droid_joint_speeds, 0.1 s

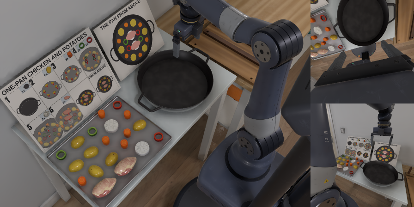R joints 15 17 80 0 83 -15, 453 -107 1166, 0 0 -100, 0 -100 0, 110. Torso joints 548. Base. Camera -29 623 2072, 36 -42 -83, -75 -66 1

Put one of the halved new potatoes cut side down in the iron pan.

[0.00, 0.00, 0.00, 0.00, 0.00, 0.00, 0.00, 0.000, 0.119, 0.132, 0.01]
